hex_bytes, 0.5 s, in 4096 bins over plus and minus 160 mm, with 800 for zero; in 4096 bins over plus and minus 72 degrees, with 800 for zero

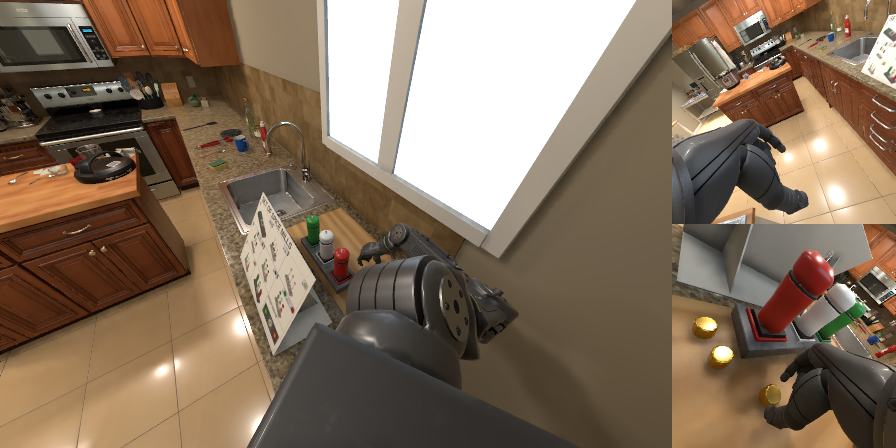R 118 663 515, 0 100 1, -94 0 34, 22, tips 13 15 104, 13 63 105, 6 37 62, -9 34 55, -18 33 50. L -486 368 -240, 18 97 18, 71 0 -71, 37, tips 12 -5 104, 13 -73 106, 5 -37 62, -9 -34 55, -18 -33 50. Base. Head -65 42. Camera 1621, 0 66 75, 100 0 0

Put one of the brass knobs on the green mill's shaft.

80D800898800800800C048068267FE8038037FF7F17FF7FA8018018068037FE80C8008008008008008008AF800800800800800800800800800800800800800800800800800800800800
